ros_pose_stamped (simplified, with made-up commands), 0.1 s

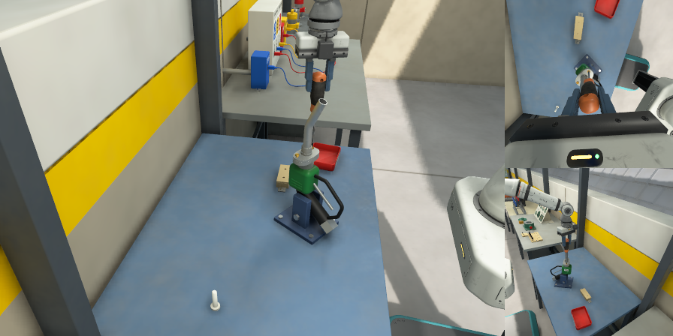R 529 -85 394, 0 0 -100, -94 -34 1, 33. Base. Camera 448 816 744, 22 -81 -55, -97 -26 0
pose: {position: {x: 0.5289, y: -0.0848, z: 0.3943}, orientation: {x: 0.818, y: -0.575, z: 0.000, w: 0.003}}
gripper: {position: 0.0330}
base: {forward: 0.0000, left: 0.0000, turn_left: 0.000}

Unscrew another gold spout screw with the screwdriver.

pose: {position: {x: 0.5291, y: -0.0832, z: 0.3911}, orientation: {x: 0.921, y: -0.391, z: 0.001, w: 0.003}}
gripper: {position: 0.0234}
